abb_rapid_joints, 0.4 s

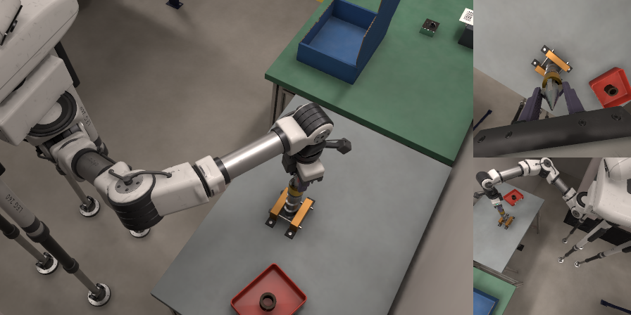R joints 25 113 -91 79 -67 94 11, 787 165 1011, 0 0 -100, 70 -71 0, 38. Torso joints 579. Base. Camera 877 -356 1932, -23 47 -85, 90 43 0
MoveAbsJ [25.1,113.0,-90.8,79.5,-67.0,93.5,10.5], vmax, fine, tool0;
g_MoveTo 38.3;
Set_torso [579.0];
Set_base [0.0,0.0,0.0];

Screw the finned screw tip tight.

MoveAbsJ [25.0,112.8,-90.8,79.2,-67.1,93.8,59.1], vmax, fine, tool0;
g_MoveTo 28.7;
Set_base [-0.2,0.0,0.0];
